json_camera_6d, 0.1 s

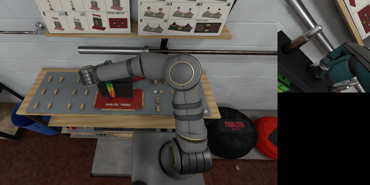R -138 -104 656, 20 30 93, 12 -95 28, 0, tips 12 34 103, 18 44 104, 7 49 106. Base. Head 0 57. Camera 787, 0 -54 -84
{"arm": {"position": [-0.138, -0.104, 0.656], "rotation": [-0.973, -0.054, 0.224, 0.118, -0.952, 0.283], "gripper": 0.000, "thumb": [0.012, 0.034, 0.103], "index": [0.018, 0.044, 0.104], "middle": [0.007, 0.049, 0.106]}, "base": [0.000, 0.000, 0.000], "head": [0.001, 0.998]}

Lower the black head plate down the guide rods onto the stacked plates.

{"arm": {"position": [-0.136, -0.108, 0.650], "rotation": [-0.974, -0.053, 0.220, 0.120, -0.944, 0.306], "gripper": 0.000, "thumb": [0.018, 0.068, 0.082], "index": [0.016, 0.023, 0.091], "middle": [0.004, 0.034, 0.097]}, "base": [0.000, 0.000, 0.000], "head": [0.001, 0.998]}
